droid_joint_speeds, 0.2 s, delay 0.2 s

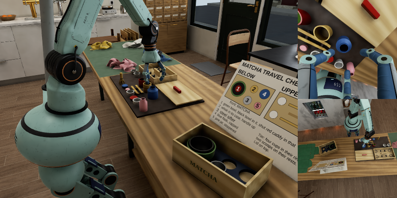R joints -20 16 117 -14 41 117, 379 114 127, 0 -11 -99, 6 -99 11, 73, tips 0 -44 147, 38 22 147, -39 22 147. Torso joints 255. Base. Camera -55 -878 583, 34 82 -47, 92 -39 -2

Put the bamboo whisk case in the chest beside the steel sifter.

[-0.24, 0.29, -0.17, -0.06, -0.09, -0.03, 0.49, 0.000, 0.000, 0.000, 0.000, 0.000, 0.000, 0.000, 0.000, 0.000, 0.000, 0.000, 0.000, 0.00]
